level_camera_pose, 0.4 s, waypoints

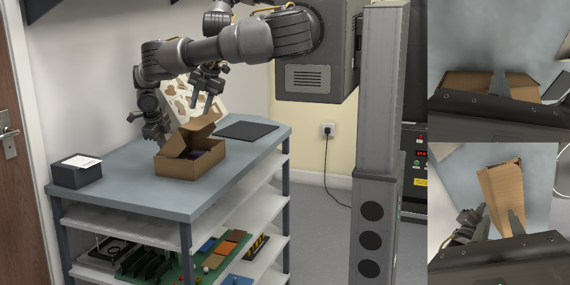R -69 417 1604, -31 94 15, 84 34 -42, 39. L -205 565 1644, 15 94 30, 43 -34 83, 0. Base. Camera 628, -2 32 95, 100 5 0
R483604651469594515584534458039 L449641661515594530543466583000 B500500500

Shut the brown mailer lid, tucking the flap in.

R483611651469594516584535457039 L452642661515594531543466583000
